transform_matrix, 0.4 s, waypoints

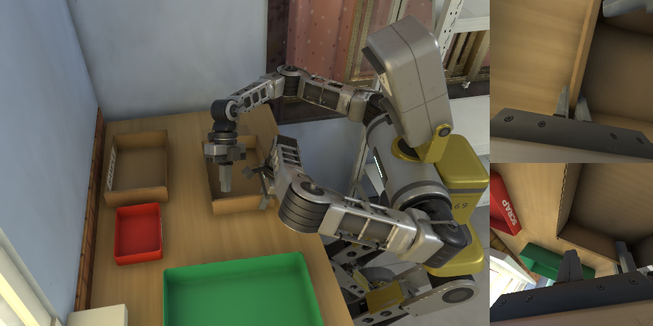R 494 -56 98, 2 59 -81, -74 -53 -40, 0. L 393 -59 24, 26 4 -97, 15 -99 0, 9. Base. Camera 453 740 940, -1 -73 -69, -100 2 -1
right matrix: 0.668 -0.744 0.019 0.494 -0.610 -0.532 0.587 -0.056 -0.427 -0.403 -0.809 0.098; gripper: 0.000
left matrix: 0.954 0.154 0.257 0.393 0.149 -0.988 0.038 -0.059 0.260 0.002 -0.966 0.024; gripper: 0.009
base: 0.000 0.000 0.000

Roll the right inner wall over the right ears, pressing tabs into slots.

right matrix: 0.795 -0.606 -0.035 0.465 -0.516 -0.705 0.486 -0.117 -0.319 -0.369 -0.873 0.110; gripper: 0.005
left matrix: 0.958 0.133 0.253 0.393 0.128 -0.991 0.035 -0.040 0.256 -0.001 -0.967 0.023; gripper: 0.006
